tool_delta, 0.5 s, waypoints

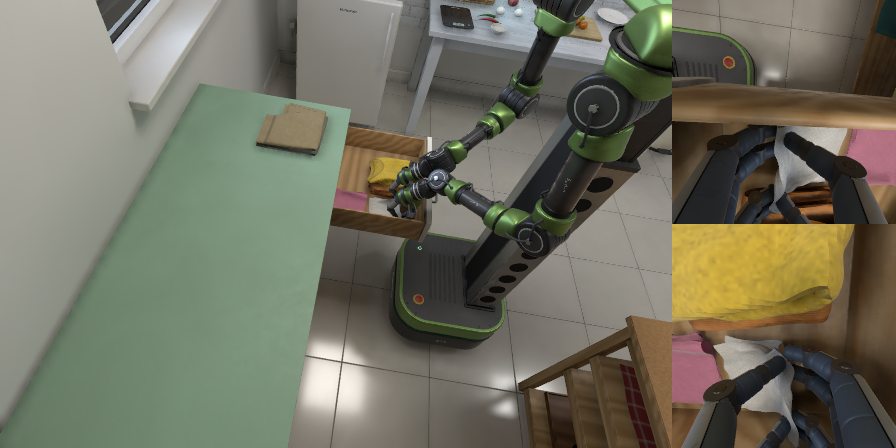R 347 1139 936, -11 99 1, 98 11 -14, 0, tips 0 -6 142, 12 8 144, -12 8 144. L 334 1139 846, -11 99 2, -98 -11 14, 0, tips 0 8 142, 12 -9 145, -12 -8 145. Base. Camera 1190, 8 82 57, 100 -9 0

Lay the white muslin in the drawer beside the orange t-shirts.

R500515509494500500500t500513493i500489495m500490496 L500486509506500500500t500487494i500513494m500512494 B500500500
